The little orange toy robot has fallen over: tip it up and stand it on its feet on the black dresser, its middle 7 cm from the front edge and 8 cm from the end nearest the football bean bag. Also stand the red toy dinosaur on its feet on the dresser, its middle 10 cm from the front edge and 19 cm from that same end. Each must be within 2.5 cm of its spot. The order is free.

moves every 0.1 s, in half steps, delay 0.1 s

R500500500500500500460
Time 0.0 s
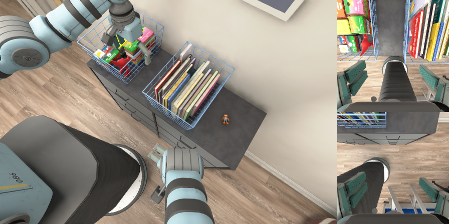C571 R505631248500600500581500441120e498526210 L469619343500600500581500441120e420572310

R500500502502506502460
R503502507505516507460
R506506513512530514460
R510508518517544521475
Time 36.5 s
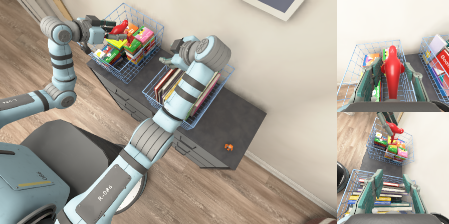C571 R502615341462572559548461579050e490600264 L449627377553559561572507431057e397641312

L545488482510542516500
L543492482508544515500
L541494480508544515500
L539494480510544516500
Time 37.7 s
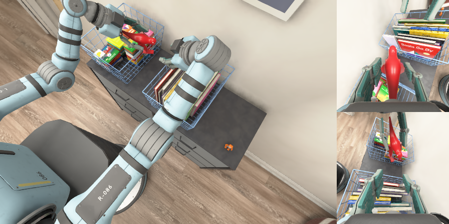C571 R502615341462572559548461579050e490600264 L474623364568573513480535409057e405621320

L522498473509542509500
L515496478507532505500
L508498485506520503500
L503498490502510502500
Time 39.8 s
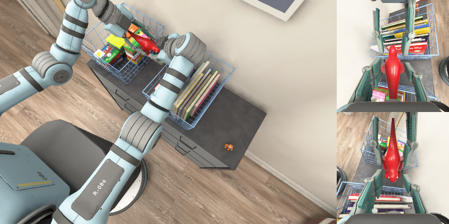C571 R491624351462571558548461579050e483601269 L478622358564577498452538421057e408611321

R500500498500500500500
hold
R500500500
hold
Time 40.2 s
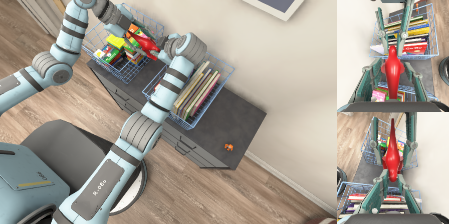C571 R491624351461571559548462579022e483601268 L478622358564577498452538421057e408611321

hold
hold
L500500498500500500527
hold
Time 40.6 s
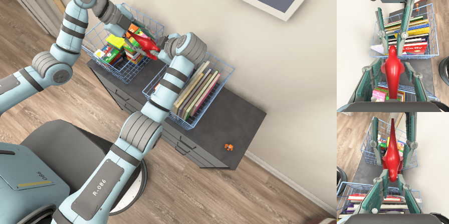C571 R491623351461571558548462579022e483600268 L478622358564577498452538421057e408611321

L498498500
hold
hold
L500500500
R503496496 L496498501
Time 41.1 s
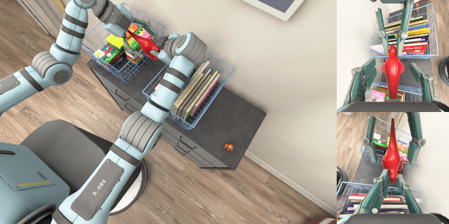C571 R491624351461571558548462579022e483600268 L478622358564577498452538421084e408611321

R510490489 L485496506
R523482483502504500500 L470490514
R541474482508512501500 L454484522
R557470482514522500500 L442478524498502498500
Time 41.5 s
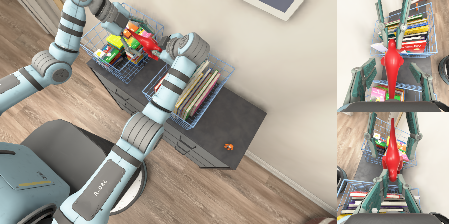C571 R494622349462571559549461578022e485601268 L475621360564577499452538421084e407612323

R571470482518532499500 L436478525497504493500
R578476481521538495500 L436478521493506491500
R583482474524540491500 L437476519492508489500
R582490464522540487500 L445478516492506489500
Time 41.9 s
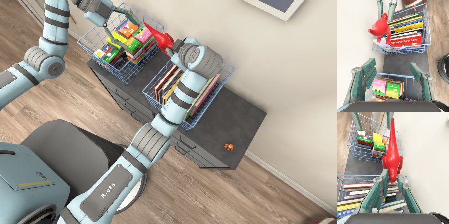C571 R508616345477564574563452561022e490611262 L462617365567574496452539421084e398613329

R581498457519540483500 L460486510493504491500
R584506450515540478500 L475492504497504495500
R585514442514542476500
R589524432513542480500
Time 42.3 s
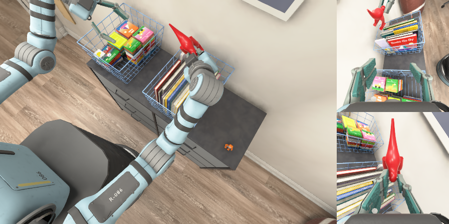C571 R525615337508553584570437533022e493625254 L453613367572569490452539421084e390613333

R588534426513542484500
R584544421511542492500
R576554420514540502500
R566566423514534514500
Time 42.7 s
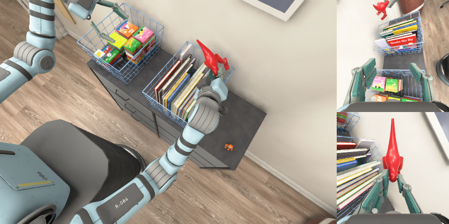C571 R544621322538543582569428506022e495638240 L453613367572569490452539421084e390613333

R551572429517528525500 L500498500
R540578433515526535500
R525576439512522540500
R510576443510518542500
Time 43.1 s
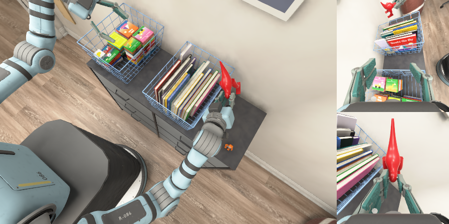C571 R555636306549541577579441482022e497645222 L453613367572569490452539421084e390613333

R496576443506516543500
R486576443503516545500
R477580440501516547500
R470576441500516542500
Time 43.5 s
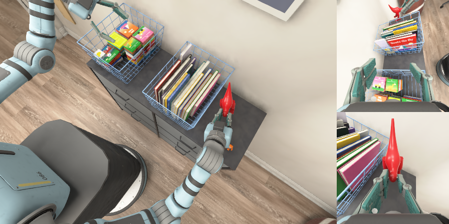C571 R555653294544552574590470468022e497648208 L453613367572569490452539421084e390613333

R468574445500516540500
R472568455499514532500
R482560471499510520500
R490548486498504512500
